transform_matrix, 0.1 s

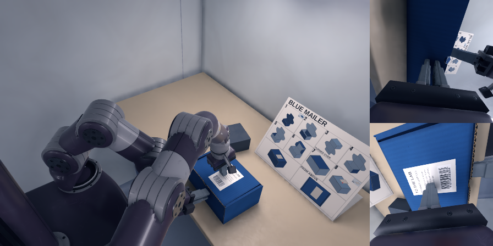R 532 83 126, 18 0 -98, -98 2 -18, 0. L 430 62 81, 95 0 -31, 31 -1 95, 12. Base. Camera 77 -409 951, 38 65 -66, 85 -53 -3
right matrix: -0.024 -0.984 0.176 0.532 -1.000 0.025 0.001 0.083 -0.005 -0.176 -0.984 0.126; gripper: 0.000
left matrix: 0.005 0.312 0.950 0.430 1.000 -0.010 -0.002 0.062 0.008 0.950 -0.312 0.081; gripper: 0.012
base: 0.000 0.000 0.000

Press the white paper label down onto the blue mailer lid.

right matrix: -0.026 -0.987 0.159 0.520 -1.000 0.026 -0.002 0.082 -0.002 -0.159 -0.987 0.120
left matrix: 0.004 0.314 0.949 0.432 1.000 -0.008 -0.002 0.062 0.007 0.949 -0.314 0.081
